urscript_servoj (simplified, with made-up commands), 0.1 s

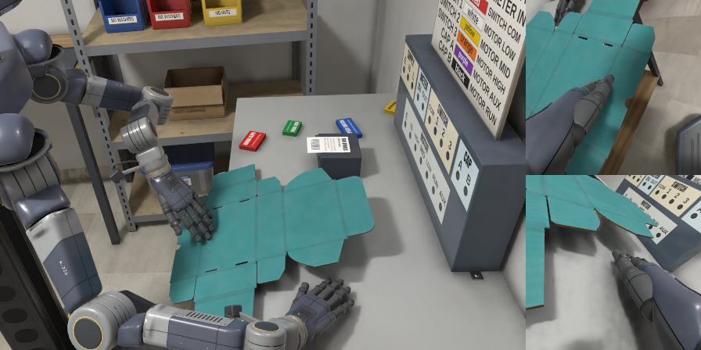R joints 62 49 -40 52 82 -75 -76, 557 -439 765, 25 20 -95, 75 59 31, 29, tips 56 104 74, 27 142 99, 4 153 102, -17 144 98, -40 121 88. L joints 9 59 -85 109 44 -86 44, 320 -81 805, -13 15 -98, -63 75 20, 29, tips 55 -104 75, 26 -141 100, 5 -153 103, -18 -145 97, -39 -121 88. Torso joints 485. Base. Camera 340 -991 1614, 18 77 -61, 96 -26 -4
right: servoj([1.0858, 0.8551, -0.7000, 0.9002, 1.4359, -1.3124, -1.3315])
right: rq_move(178)
right: set_thumb([0.056, 0.104, 0.074])
right: set_index([0.027, 0.142, 0.099])
right: set_middle([0.004, 0.153, 0.102])
right: set_ring([-0.017, 0.144, 0.098])
right: set_little([-0.040, 0.121, 0.088])
left: servoj([0.1582, 1.0275, -1.4809, 1.9111, 0.7610, -1.4956, 0.7673])
left: rq_move(179)
left: set_thumb([0.055, -0.104, 0.075])
left: set_index([0.026, -0.141, 0.100])
left: set_middle([0.005, -0.153, 0.103])
left: set_ring([-0.018, -0.145, 0.097])
left: set_little([-0.039, -0.121, 0.088])
set_torso([0.485])
set_base([0.000, 0.000, 0.0000])

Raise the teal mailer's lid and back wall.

right: servoj([0.9760, 0.9274, -0.6879, 0.7528, 1.4990, -1.3784, -1.4629])
right: set_thumb([0.056, 0.104, 0.075])
right: set_index([0.027, 0.145, 0.095])
right: set_middle([0.005, 0.154, 0.102])
right: set_ring([-0.017, 0.145, 0.098])
right: set_little([-0.040, 0.123, 0.085])
left: servoj([0.1534, 1.0274, -1.4799, 1.9034, 0.7664, -1.4981, 0.7658])
left: rq_move(183)
left: set_thumb([0.055, -0.104, 0.074])
left: set_index([0.027, -0.144, 0.096])
left: set_middle([0.004, -0.152, 0.103])
left: set_ring([-0.018, -0.145, 0.098])
left: set_little([-0.040, -0.123, 0.085])
set_base([0.000, 0.000, -0.0001])
